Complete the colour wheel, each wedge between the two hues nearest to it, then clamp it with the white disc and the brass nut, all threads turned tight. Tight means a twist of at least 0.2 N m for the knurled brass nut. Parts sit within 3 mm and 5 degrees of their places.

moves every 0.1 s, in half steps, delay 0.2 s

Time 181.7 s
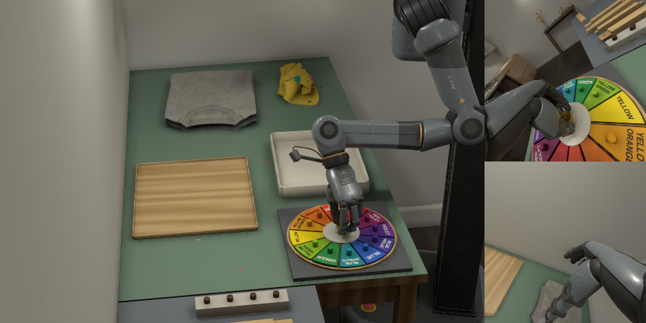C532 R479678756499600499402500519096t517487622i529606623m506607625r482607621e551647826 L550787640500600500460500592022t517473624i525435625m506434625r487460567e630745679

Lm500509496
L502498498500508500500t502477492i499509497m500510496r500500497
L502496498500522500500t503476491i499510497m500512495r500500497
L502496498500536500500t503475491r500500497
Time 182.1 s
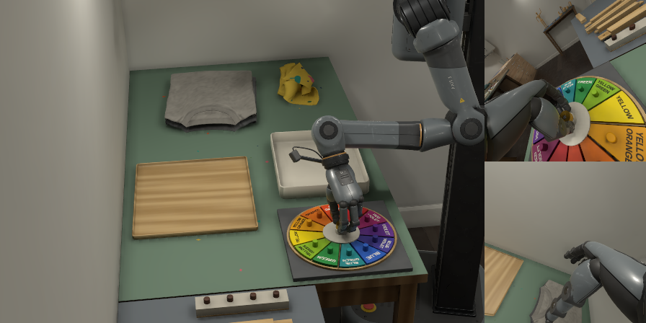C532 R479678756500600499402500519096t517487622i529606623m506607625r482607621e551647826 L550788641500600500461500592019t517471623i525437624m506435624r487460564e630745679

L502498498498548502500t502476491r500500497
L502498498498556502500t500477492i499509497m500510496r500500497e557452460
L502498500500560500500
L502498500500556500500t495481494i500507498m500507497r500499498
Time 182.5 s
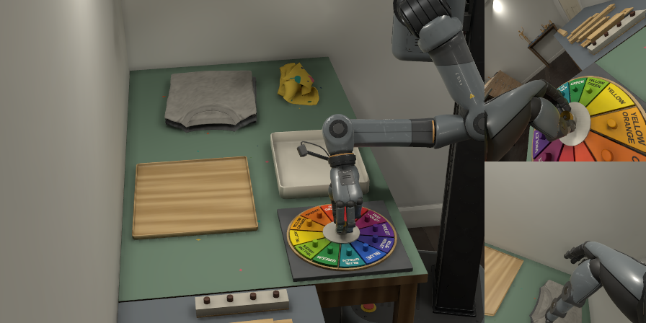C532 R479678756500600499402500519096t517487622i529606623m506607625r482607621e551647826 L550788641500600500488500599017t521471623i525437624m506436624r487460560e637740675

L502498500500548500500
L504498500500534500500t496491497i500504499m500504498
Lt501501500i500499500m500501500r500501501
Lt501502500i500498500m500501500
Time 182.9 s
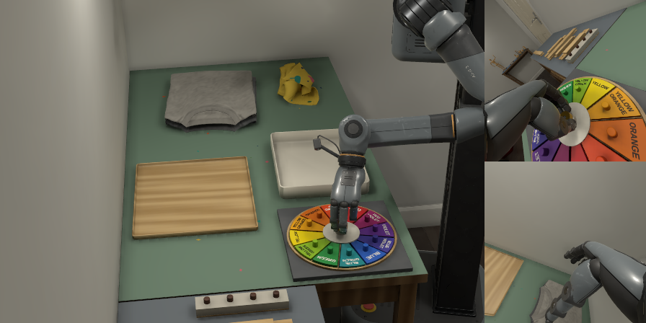C532 R479678756500600499402500519096t517487622i529606623m506607625r482607621e551648825 L550787641500600499525500597017t521470623i525438624m506435624r487459558e646730668

Lt500502500i500498500m500499500
Lt500502500i500498500m500498500
Lt500502500i500497500m500497500
Lt497507500i501493500m500494500r500500503
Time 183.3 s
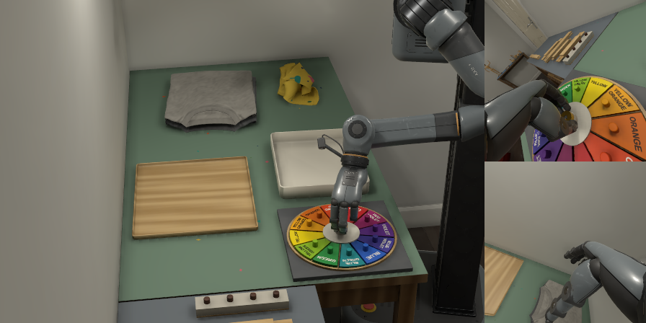C532 R479678756499600499402500519096t517487622i529606623m506607625r482607621e551648825 L551787641500600500528500596022t523473623i525435624m506434624r487460559e648728667

Lt495507500i501493500r500500505
Lt495505500m500496500r500500505
Li500498501r500500505
L500500500500488500500
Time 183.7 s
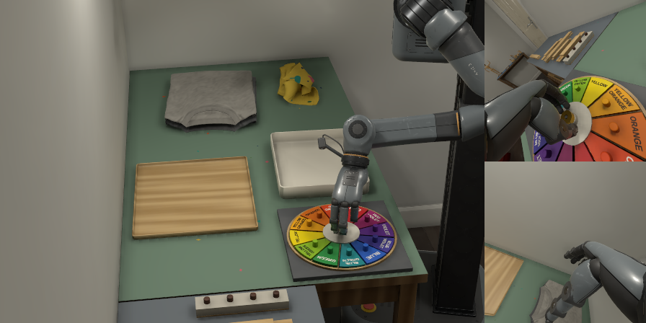C532 R479678756499600499402500519096t517487622i529606623m506607625r482607621e551648825 L551787641500600500528500596033t521478623i526429624m506429624r487460561e648728667

L498500498500468500500e474530515
L498500498500446500500t499500501
L498500498500430500500
L498500498500428500500e431562542
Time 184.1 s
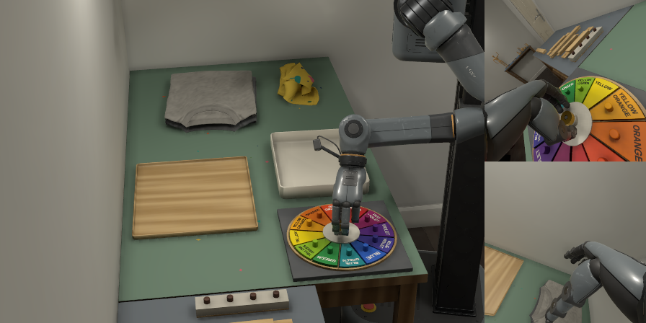C532 R479678756499600499402500519096t517487622i529606623m506607625r482607621e551648825 L551787640500600500513500599037t518480623i526427625m506427624r487460566e646730669

L498498500500436498500
L500498500500454498500
hold
L502500500498494500500
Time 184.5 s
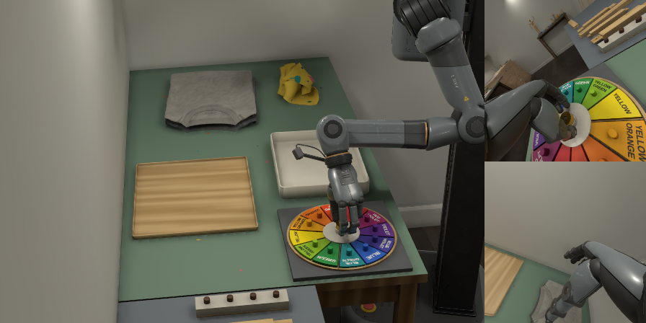C532 R479678756499600499402500519096t517487622i529606623m506607625r482607621e551647826 L550787640500600500469500595036t517480624i526427625m506427624r487460566e633743677

hold
L500500500
Lt500494500i499506500m500505501
Lm500510501
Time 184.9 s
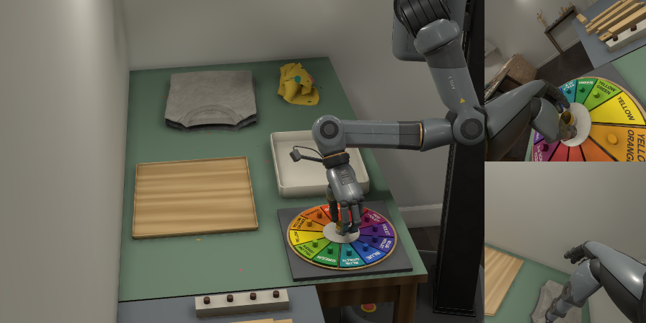C532 R479678756499600499402500519096t517487622i529606623m506607625r482607621e551647826 L551787640500600500460500592036t517480624i526427625m506427624r487460566e630745679

Lt500494499i499507499m500507500
Lt500494500i499506500m500506500
Lt500499500i500501500m500502500
Lt501488496i500505498m500507497r500499499
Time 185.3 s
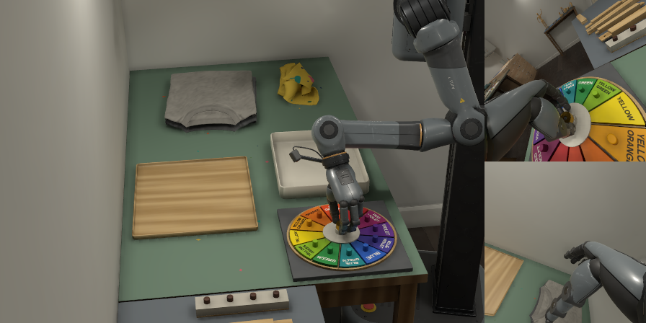C532 R479678756499600499402500519096t517487622i529606623m506607625r482607621e551647826 L550787640500600500460500592024t517475624i525434625m506434625r487460566e630745679

Lt502476492i499510496m500513494r500500497
Lt502474491i499511497m500514494
L502498500500508500500i499510497m500514494r500500497
L502498500500522500500t502482495i500506499m500511496r500500497
L502500500500536500500r500500497
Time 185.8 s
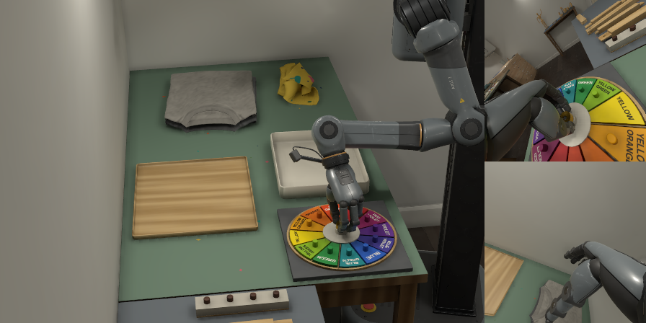C532 R479678756500600499402500519096t517487622i529606623m506607625r482607621e551647826 L550787640500600500460500592019t517472623i525438623m506436625r487460564e630745679

L502500500502550500500t501481494r500500497e550460466
L502500500502558500500t499481494r500500497
L502500500500558500500
L502500502500556500500t495484495m500508497r500499498
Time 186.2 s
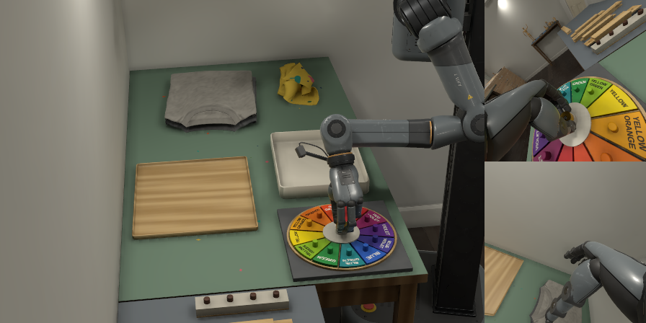C532 R479678756499600499402500519096t517487622i529606623m506607625r482607621e551647826 L550787640500600500484500599018t520472623i525438624m506437625r487460560e637740675

L502500502500548500500t493485495i500506498e542450469
L502500502502532502500t496492498i500503499m500504498
Lt501500500i500501500m500501500r500501501
L502500500500504500500t502501500i500500499m500500499
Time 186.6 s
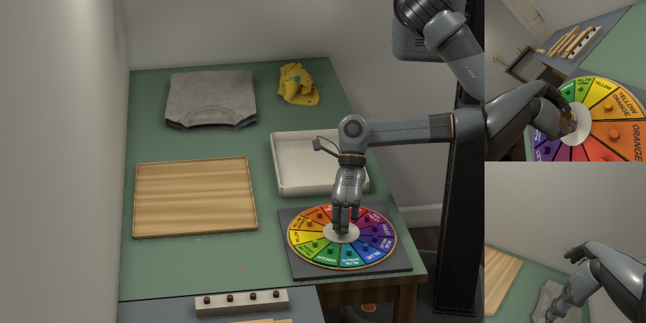C532 R479678756499600499402500519096t517487622i529606623m506607625r482607621e551648825 L551787641501600499522500597018t521472623i525437625m506437625r487459557e647729668

Lt501502500i500499500m500499500
Lt500502500i500498500m500498500
Lt500503500i500498500m500497500
Lt497507500i501492500m500491500r500500503
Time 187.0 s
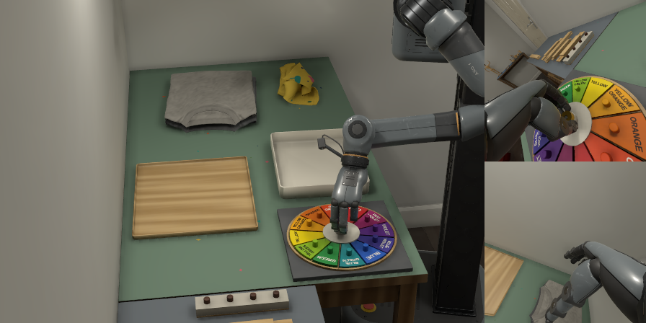C532 R479678756499600499402500519096t517487622i529606623m506607625r482607621e551648825 L551787641500600500529500596022t523474623i525435624m506435625r487460558e648727667

Lt496505500i501491500r500500505
Lt495503500i501494500m500495500r500500506
Lr500500505
L500500500500488500500t498500500i500501500
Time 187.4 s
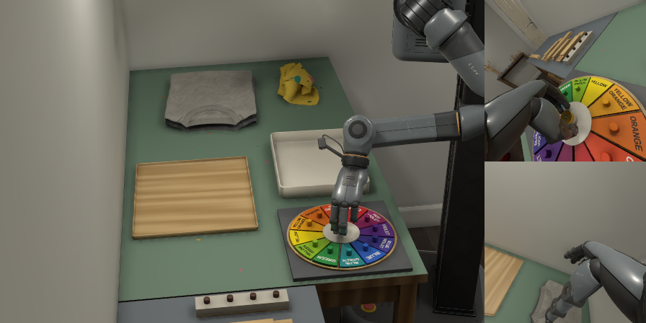C532 R479678756499600499402500519096t517487622i529606623m506607625r482607621e551647825 L551787641500600500529500596036t520479623i526427625m506427625r487460562e648727667

L500500500500468500500t499500500
L498500498500446500500t499500500r500500501e456552529
L496498498500430500500
L498498498500426500500
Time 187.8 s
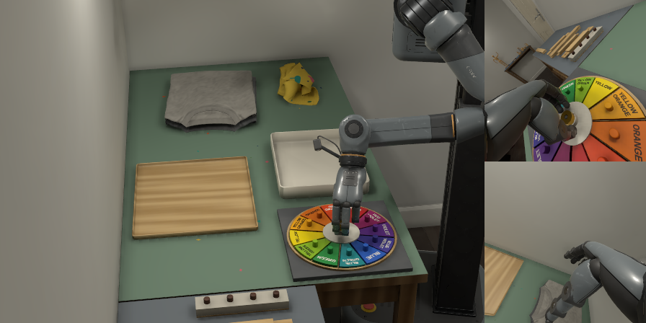C532 R479678756499600499402500519096t517487622i529606623m506607625r482607621e551647825 L551787641500600500513500599036t517480623i526427624m506427625r487460566e646731669

L500500498500436498500
L500500500500456498500
L500500500500478500500
L502500500498494500500
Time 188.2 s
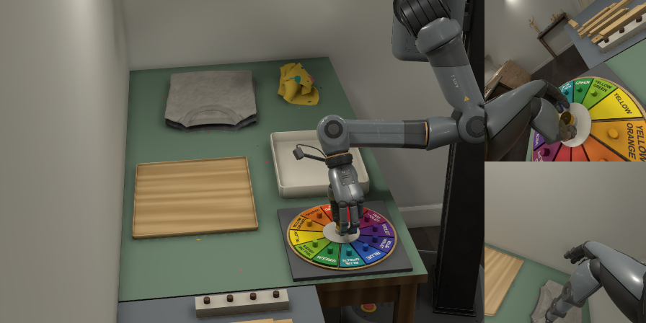C532 R479678756499600499402500519096t517487622i529606623m506607625r482607621e551647826 L551787640500600500469500595036t517480623i526427624m506427625r487460566e633743678

hold
L500500500
Lt500495500i500505500m500506500
Lt500489500i499510500m500511500
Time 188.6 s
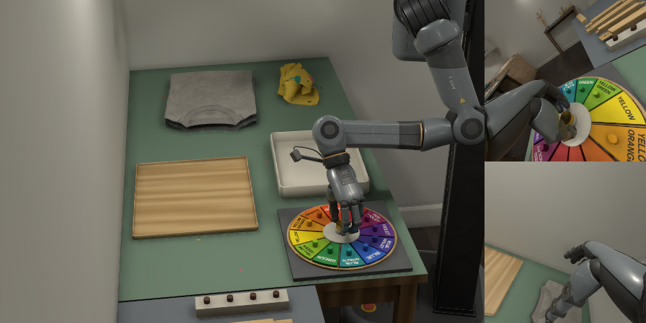C532 R479678756499600499402500519096t517487622i529606623m506607625r482607621e551647826 L551787640500600500460500592036t517480623i526427624m506427625r487460566e630745679

Lt500492499i500503500m500504499r500500499
Lt500501500i500501500m500502500r500499500
Li500503500m500501500
Lt501487497i499508498m500508498r500500499
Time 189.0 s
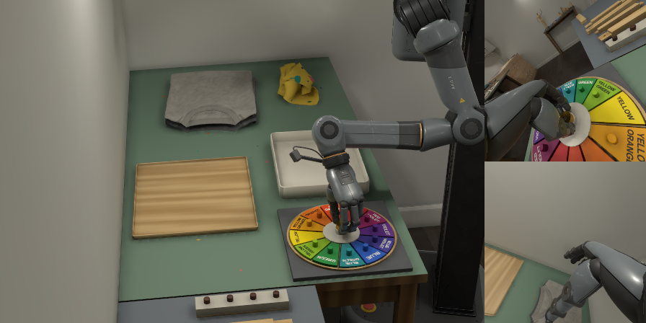C532 R479678756499600499402500519096t517487622i529606623m506607625r482607621e551647826 L551787640500600500460500592023t517474624i525434625m506434625r487460566e630745679

Lt503473492i499513496m500513495r500500497
Lt503472491i499511496m500513494
L500498500500508500500t502476492i499509497m500512495r500500497e510492487
L502498500500522500500t502476492r500500497
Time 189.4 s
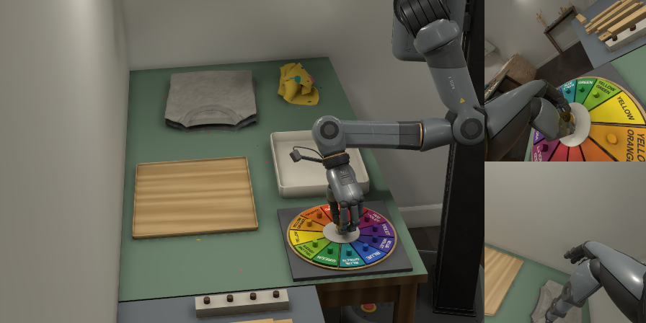C532 R479678756499600499402500519096t517487622i529606623m506607625r482607621e551647826 L550787640500600500460500592019t517472623i525438624m506436624r487460564e630745679

L502498500500536500500t502478492
L502498500500548500500t501477492r500500497
L502498500500556500500
L502498500500560500500t498479493m500510496r500499497e557444460
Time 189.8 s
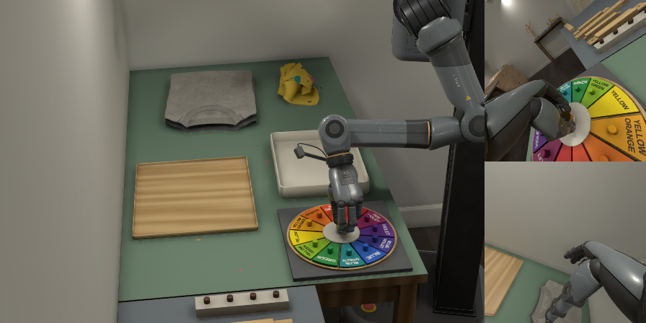C532 R479678756500600499402500519096t517487622i529606623m506607625r482607621e551647826 L550787640500600500474500597018t519471623i525438624m506436624r487460561e634742676

L502500500502556500500t496481494i499508498
L502500502502546500500t494481494m500509497r500499498
L502498502500532500500t496490497i500504498m500504498r500500499
L500500502500516500500t501500500i500501499m500499500r500501501
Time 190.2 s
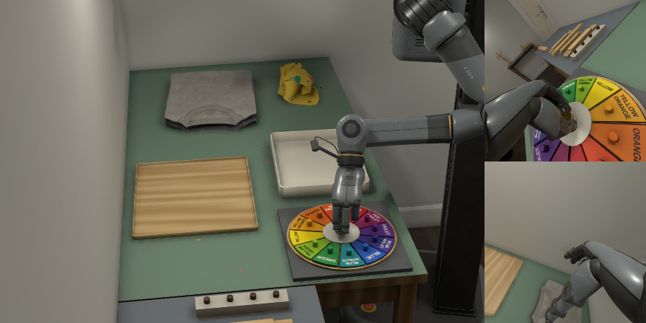C532 R479678756499600499402500519096t517487622i529606623m506607625r482607621e551648825 L551787641500600500518500598018t522471623i525437624m506437624r487459558e645732669

L500500500t501501500i500500499
Lt501502500i500499500m500499500
Lt500502500i500499500m500498500
Lt500503500i500498500m500498500
